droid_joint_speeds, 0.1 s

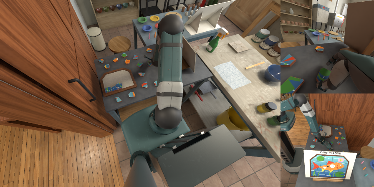R joints 25 54 110 -29 41, 607 -214 34, 39 25 -88, 56 -83 1, 41, tips 15 9 124, 15 85 126, 7 44 71. Torso joints 727. Base. Camera -3 148 817, 40 -17 -90, -40 -92 0

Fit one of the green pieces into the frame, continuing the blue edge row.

[-0.06, -0.09, -0.24, 0.65, -1.32, 0.57, 0.000, 0.000, 0.000, 0.000, 0.000, 0.000, 0.000, -0.002, 0.014, 0.000, 0.000, 0.000, 0.00]
